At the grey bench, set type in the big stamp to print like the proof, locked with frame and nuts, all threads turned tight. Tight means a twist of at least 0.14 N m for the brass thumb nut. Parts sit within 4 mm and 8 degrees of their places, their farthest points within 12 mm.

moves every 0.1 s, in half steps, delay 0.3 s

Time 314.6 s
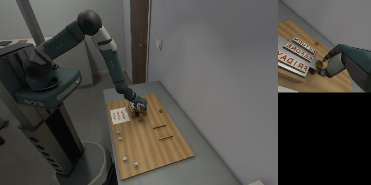C538 R505666415499600500599501512020t514522625i515569625m507544574e450529405

R509476507t500505499
R498476500t500502500
R498484500
R500492500t500499500
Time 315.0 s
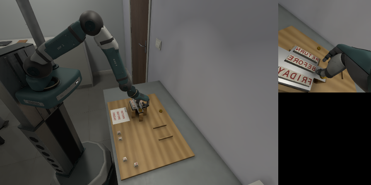C538 R509664421500600503599500511019t515523624i515570625m507544574e449528407

hold
R500498500
R500498500
hold
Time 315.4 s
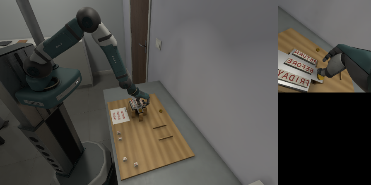C538 R509661421500600503599500511018t515524624i515570625m507544574e447527407

hold
R546498518498496500500t500496500i500504500
R590500536498492500500
R604528540498492500500
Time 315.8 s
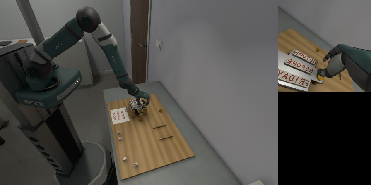C538 R509660421500600503599500511018t515524624i515570625m507544574e447526407

R594556537498494498500
R581570533498494498500
R575570529498494498500
R563560526
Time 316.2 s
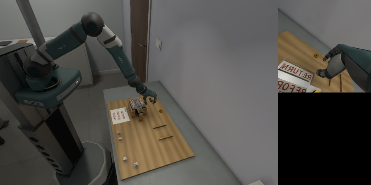C538 R526664428499600501599501516024t515520624i515574625m507544574e454539411

R550550519500498498500
R533534509
R518522498
R508510495
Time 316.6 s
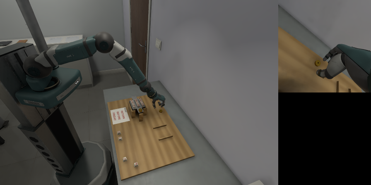C538 R541677434499600500598501520024t515520624i515574625m507544574e460557413

R502504498
hold
hold
R500508500
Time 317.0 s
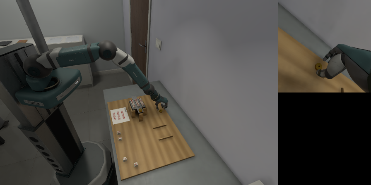C538 R544682434500600500598500520024t515520624i515574625m507544574e461562413

R500516500
R500518498
R500516498
R498514500
R498512500t500506500i500495500
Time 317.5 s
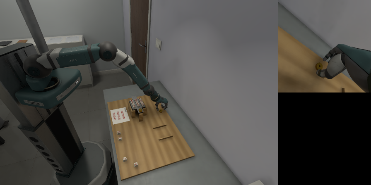C538 R544684434500600500598500520024t515520624i515574625m507544574e461564413

R500506500t500503500i500496500
Rt500506499i500496499m500500499
Rt500507499i500494499m500500497
hold
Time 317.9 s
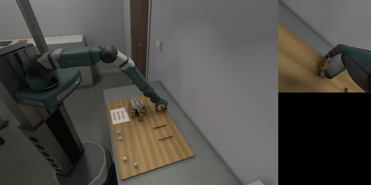C538 R544686434500600500598500520021t515522624i515572625m507544574e462566413

Rm500500497
R498496500t500503500i500496500m500500497
R486480503500498500500i501496499m500500497
R469460511t500504499i501495499m500500497
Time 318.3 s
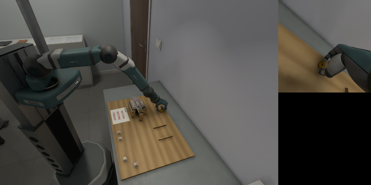C538 R544687434500600500598500520013t515528624i515567625m507544571e462566413

R446442519500496500500t500505499i501495499m500500497
R428432525500492500500m500500497
R414422530500490500500m500500497
R405418533500490502500
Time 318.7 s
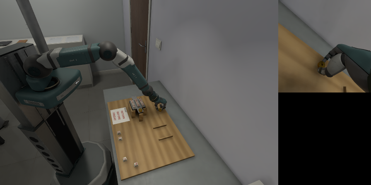C538 R540681435500600500598500521012t515528624i516566625m507544568e460556415

R397424536500488502500
R391436538500486502500
R387464541500486502500
R391492538500486502500
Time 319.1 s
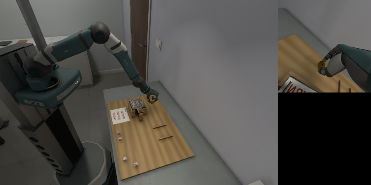C538 R521665441501600500596499528012t515529624i516566625m507544565e450534418

R409510533500486502500
R430518527500488502500
R459518518
R485514507
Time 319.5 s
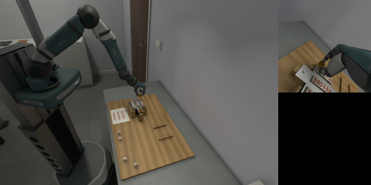C538 R501658448501600500593499536012t515529624i516566625m507544564e443525421

R498508502
hold
hold
hold
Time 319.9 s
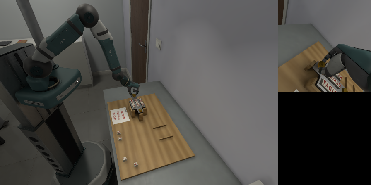C538 R492662451500600500591500541012t515529624i516566625m507544564e442526425

R500502500
R500502498502502502500
R500504498502504502500
R500504498
R500506500
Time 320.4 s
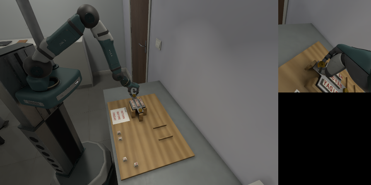C538 R492663452500600500591500541012t515529624i516566625m507544564e442526425

R500506500
R500506500
hold
R500502500
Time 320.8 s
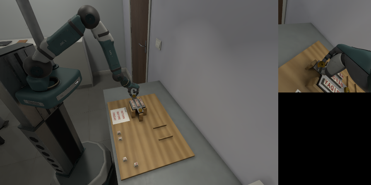C538 R492664451499600501592500539012t515529624i516566625m507544564e443527425

hold
hold
hold
Rt501503500i500498500
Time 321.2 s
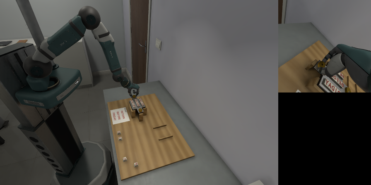C538 R492664452499600501592500539011t515529624i516566625m507544564e443528425

Rt500499500i500499500
Rt500498500i500502500
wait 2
Rt500498500m500500501
R496500498i500501500m500499505
R492500497502504500500t500498500m500500506
R491500491i500501500m500500506
R494500480
R493500472496500500500
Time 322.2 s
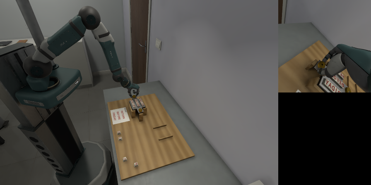C538 R491664451499600501592500539016t515525624i516569625m507543567e443527425

R487502465496500498500
R496502482i500495500
R526500516500500500500i500495500
R534500541502500502500i500496500
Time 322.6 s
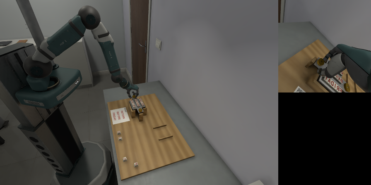C538 R490664447500600501593500537019t515525624i515573625m507544572e443527423

R516500547504500504500t500499500i500499500m499500501
R502500544506500503500i500501500m499500502
R508498543506500501500t501501500i500502500
R502500522m500500501
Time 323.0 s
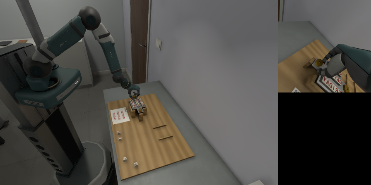C538 R494665451499600502593500537017t515524624i515568625m507544572e444528425

R477500486500500500500
R466498459498500498500t501503500
R484498453496500496500t500501500
R496500456494500497500
